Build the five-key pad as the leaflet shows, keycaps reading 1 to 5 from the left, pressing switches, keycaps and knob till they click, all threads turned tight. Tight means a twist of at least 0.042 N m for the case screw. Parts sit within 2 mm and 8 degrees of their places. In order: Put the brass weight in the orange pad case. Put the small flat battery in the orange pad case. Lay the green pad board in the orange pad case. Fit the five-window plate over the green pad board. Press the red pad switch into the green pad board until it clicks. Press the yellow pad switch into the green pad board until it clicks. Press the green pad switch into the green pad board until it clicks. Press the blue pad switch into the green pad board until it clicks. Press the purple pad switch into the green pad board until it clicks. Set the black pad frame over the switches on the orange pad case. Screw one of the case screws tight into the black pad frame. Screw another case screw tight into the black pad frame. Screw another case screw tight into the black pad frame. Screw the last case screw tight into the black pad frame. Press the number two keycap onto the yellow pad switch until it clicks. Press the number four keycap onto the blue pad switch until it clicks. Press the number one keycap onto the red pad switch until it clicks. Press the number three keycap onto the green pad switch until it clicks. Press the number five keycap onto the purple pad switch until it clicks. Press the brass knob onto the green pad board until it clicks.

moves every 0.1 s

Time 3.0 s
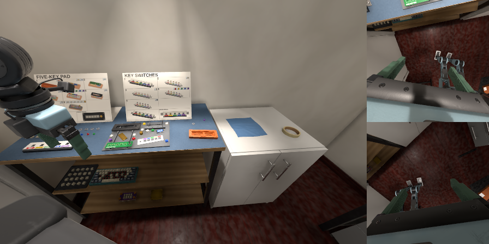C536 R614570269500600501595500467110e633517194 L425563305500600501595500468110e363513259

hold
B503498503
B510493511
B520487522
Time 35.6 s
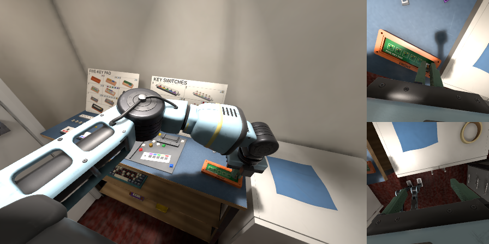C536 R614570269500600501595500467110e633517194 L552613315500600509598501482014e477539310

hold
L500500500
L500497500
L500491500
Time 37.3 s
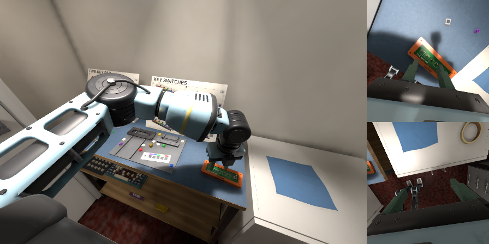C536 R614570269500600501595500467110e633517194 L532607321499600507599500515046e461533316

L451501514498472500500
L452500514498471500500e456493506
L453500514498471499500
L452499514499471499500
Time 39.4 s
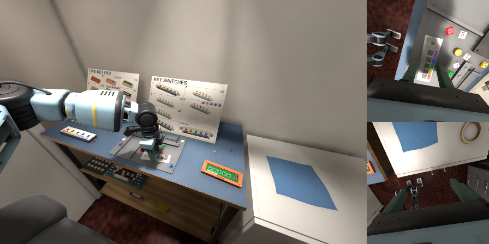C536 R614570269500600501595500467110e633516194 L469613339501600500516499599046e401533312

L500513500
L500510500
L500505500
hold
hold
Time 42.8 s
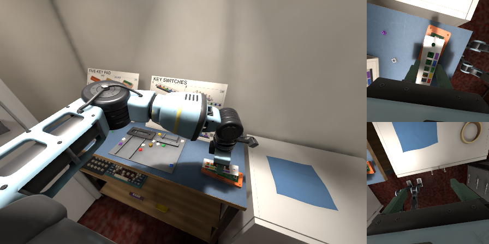C536 R614570269500600501595500467110e633517194 L538606320510599504464507407040e456537318

L512505496500513499500e511504498
L503501499e502503500
Le499503501
hold
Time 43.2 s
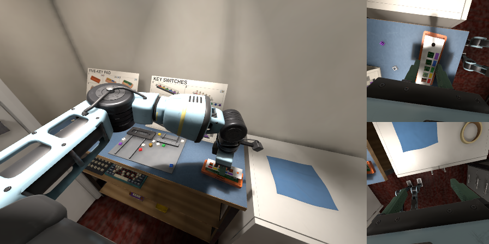C536 R614569269500600501595500467110e633517194 L540606319512599503457508410040e458538317

L500501500
L500504500
L500508500
L500509500500500499500
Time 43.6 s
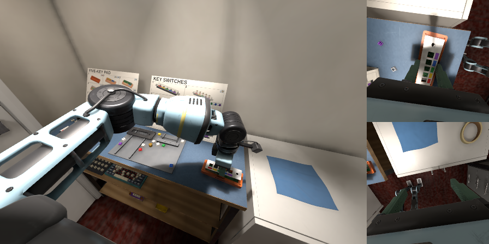C536 R614569269500600501595500467110e633517194 L540609319512599503457508410040e458539317

L500508500
L500505500
L500503500
L500503500
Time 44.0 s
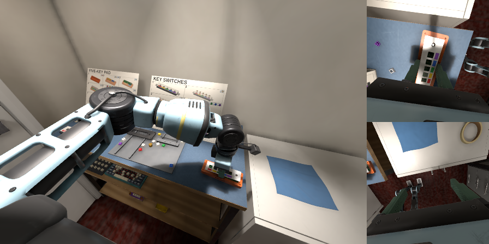C536 R614569269500600501595500467110e633517194 L540611319512599503457508410040e458541317

L500504500
L499503500
L498501500500499500500
L498500500498499501500
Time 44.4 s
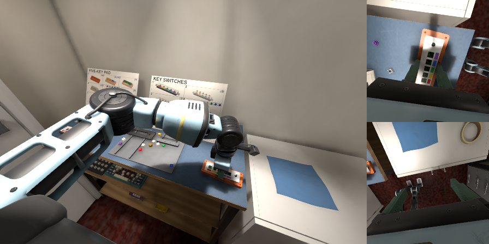C536 R614569269500600501595500467110e633517194 L539612319512599503458508410040e458542318

L499501500496500502500
L500501500496500502500
L500501500497500502500
L499501500498500502500
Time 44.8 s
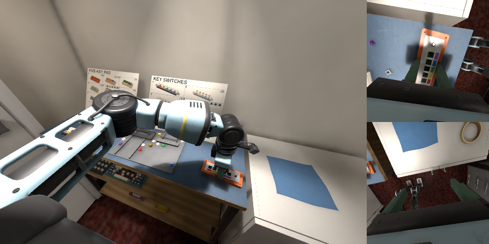C536 R614569269500600501595500467110e633517194 L539612319509600497458502409040e459543317

L499501500499500502497
hold
hold
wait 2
L500500500501500500505
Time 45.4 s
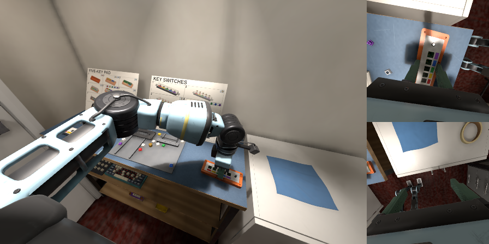C536 R614569269500600501595500467110e633517194 L539612319508600497458501409040e460543317

hold
L500500500
hold
L500501500500500502500
L500502501502501506500e512493495
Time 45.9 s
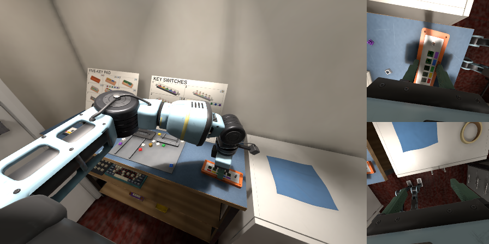C536 R614569269500600501595500467110e633517194 L539613319507600498458501409045e460543317

L501501500502501506500
L501501500501500503500
hold
hold
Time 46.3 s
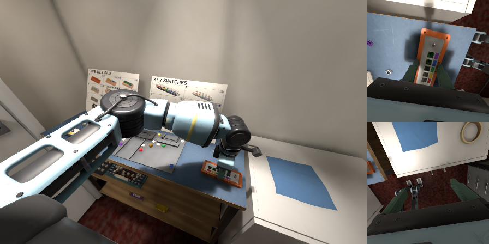C536 R614570269500600501595500467110e633517194 L540614319501600500457500410045e464542316

hold
L499501501500500500497
hold
hold
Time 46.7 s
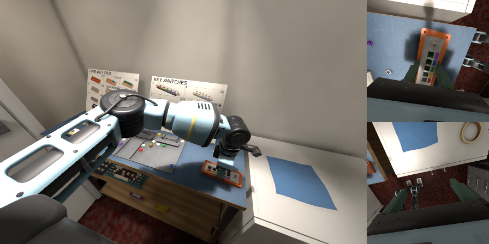C536 R614570269500600501595500467110e633517194 L539614320501600500457500410042e464542316

L500501500500500500497
hold
L500501500500500500497
hold
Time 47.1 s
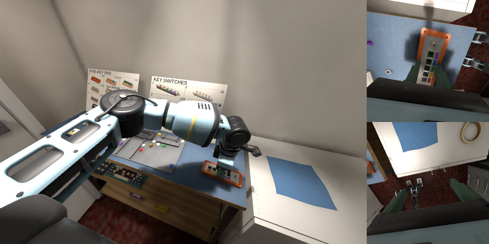C536 R614570269500600501595500467110e633517194 L539614320501600500457500410036e464542316

hold
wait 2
L500491500500500500473
L498483501
L486483505500497500500
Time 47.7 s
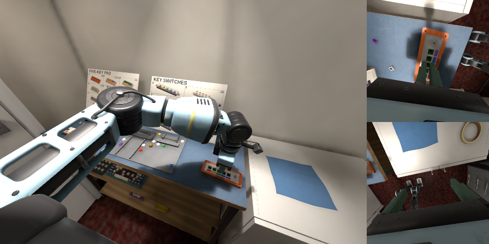C536 R614570269500600501595500467110e633517194 L538609320501600500458500409009e463540316

L472488509500494500500
L460493514500491500500
L453498516500489500500e455492507
L450500517500488500500
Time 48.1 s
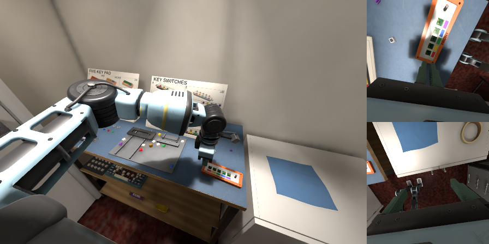C536 R614570269500600501595500467110e633517194 L520606326501600500471501404009e447536319

L449500517500487500500
L449500517500487501500
L450500517500487501500e456497496
L450500517500486500500e456496493
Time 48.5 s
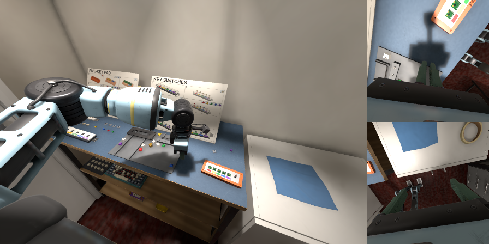C536 R614569269500600501595500467110e633517194 L497606334501600501492501400009e426535319

L450500517499486500500e457500491
L450500517500487500500e460500489
L450501517500487501500
L451500517500487501500
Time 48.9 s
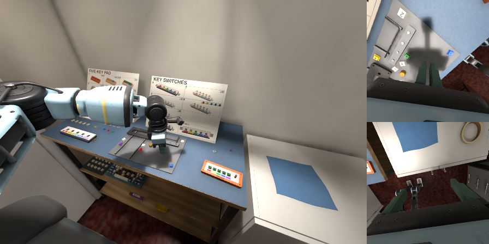C536 R614570269500600501595500467110e633517194 L475606342501600501512500401009e407536314

L450500517500488500500
L449501517500488500500
L452503516500489500500e472503484
L465508511500492500500
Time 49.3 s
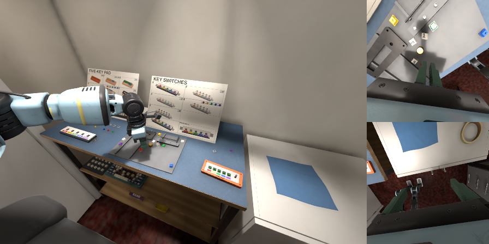C536 R614569269500600501595500467110e633517194 L454607349502600501529500404009e392537307

L481510507500496501500
L491508504500498501500
hold
hold
hold
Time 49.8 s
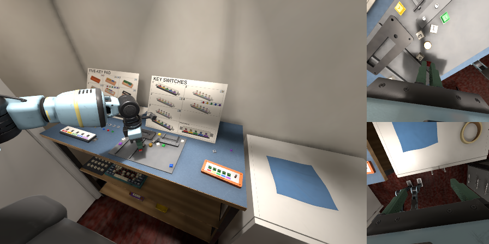C536 R614569269500600501595500467110e633517194 L450610350501600501532500405009e389539305

L501500499500502500500
L501501498500503500500
L501504498
L500507499
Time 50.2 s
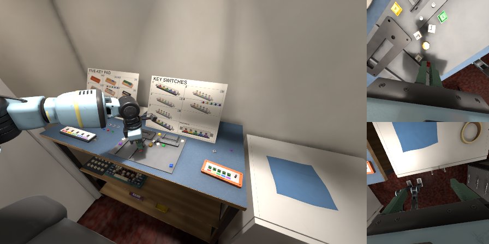C536 R614569269500600501595500467110e633517194 L450611349501600501529500404009e389539306

L500508500
L500506500
L500503500
hold
hold
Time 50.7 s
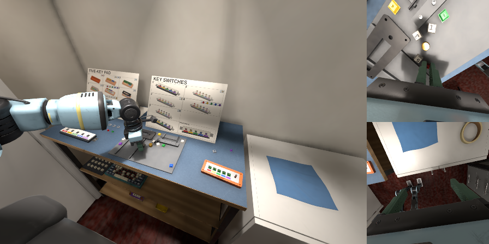C536 R614569269500600501595500467110e633517194 L450613349501600501529500404009e389540306

L500501500500500500497
hold
L500502500500500500497
hold
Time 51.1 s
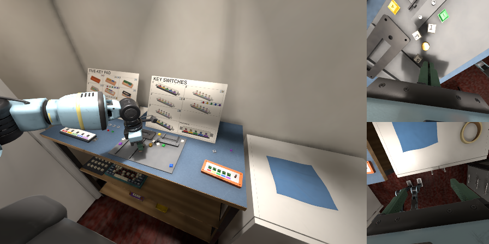C536 R614569269500600501595500467110e633517194 L450613349501600501530501404003e389540306

L500497501
L500488501500500500505
L507482498500502500500
L520484493500505500500e511489506
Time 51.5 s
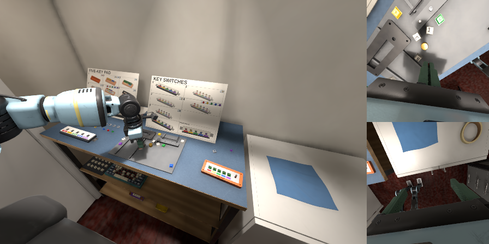C536 R614569269500600501595500467110e633517194 L453608349501600501527500404003e389539306

L535490489500509500500
L546495486500511500500
L550501484499513500500
L551500484500514500500e537495517
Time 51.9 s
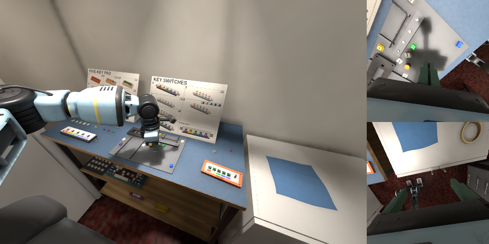C536 R614570269500600501595500467110e633517194 L473607342501600500510500400003e401537312

L551500483500514500500
L551499483500515499500
L552499484500515499500
L552501484500515500500e545498509
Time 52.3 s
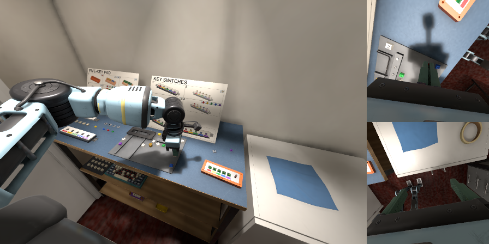C536 R614569269500600501595500467110e633517194 L496606335501600500487500401003e419536318

L552501484500514500500e548499507
L552500484500514499500e547501504
L551501483500514500500e547503501
L551499485501513499500e547503498
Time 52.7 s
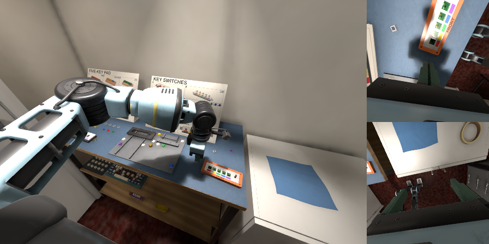C536 R614569269500600501595500467110e633517194 L519606327501600500466500406003e441535320

L543507486500510500500e541506496
L529510491500507500500
L514510495
L504506498500501499500
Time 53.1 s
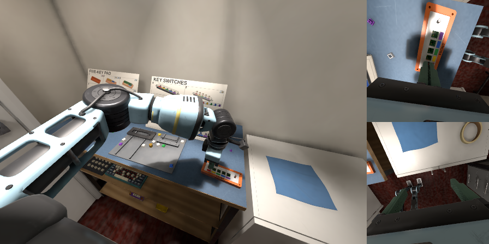C536 R614570269500600501595500467110e633517194 L530610324501600500458500409003e454539318

hold
hold
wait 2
L499501501
L499503500
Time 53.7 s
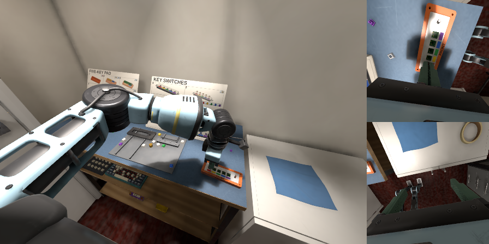C536 R614570269500600501595500467110e633517194 L530610324501600500458501409003e454539318

L500505500
L500505500
L500504500
hold
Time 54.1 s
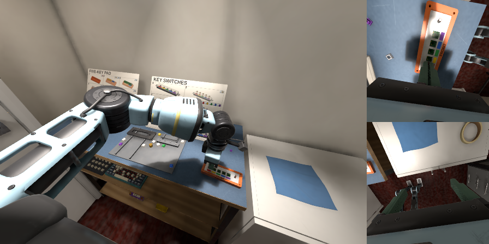C536 R614570269500600501595500467110e633517194 L530612324501600500458501409003e454540319

hold
L500504500
L500507500
L500510500
L500512500
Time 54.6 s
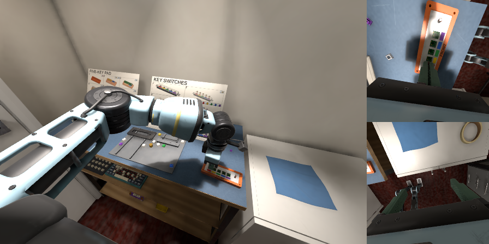C536 R614570269500600501595500467110e633517195 L530613324501600501458501409003e455541319

L500515500
L500517500
hold
hold
L500512500
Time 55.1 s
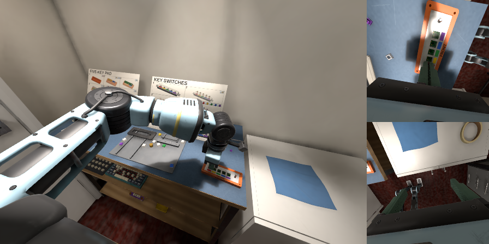C536 R614570270500600501595500467110e634517195 L530613325501600501458501409003e455541319

L500507500
L500504500
L500502500
L500501500
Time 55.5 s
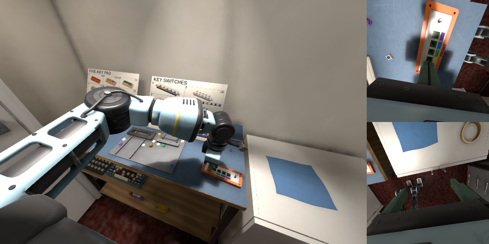C536 R614570269500600501595500467110e633517194 L530612324501600500458501409003e454541319

hold
hold
L500501500500500500510
L500501500500500500506
hold
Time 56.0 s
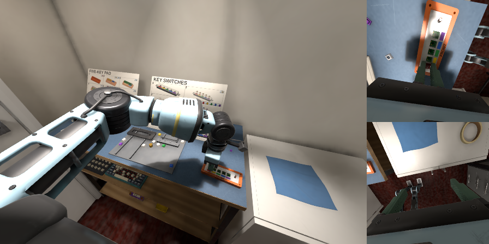C536 R614570269500600501595500467110e633517194 L530613324501600500458501409011e454541319

hold
L500500500
L500498500
L495493505500496500500
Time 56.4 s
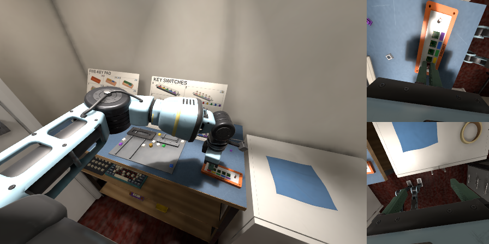C536 R614570269500600501595500467110e633517194 L529612324501600500458501409008e454541318

L485487513500488500500e486489502
L474488522500480500500
L466494529500474500500
L462498534500470500500
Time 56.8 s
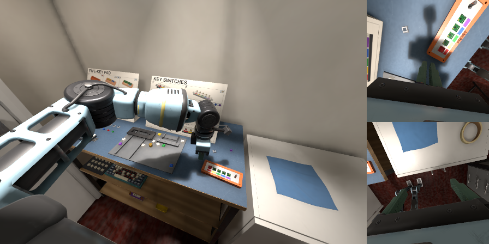C536 R614569269500600501595500467110e633517194 L517607335501600501490501400008e445537320

L459500536500467500500e468497501
L459500535500466500500e471498500
L460500534500466500500e473500499
L460501534500466501500e476500498
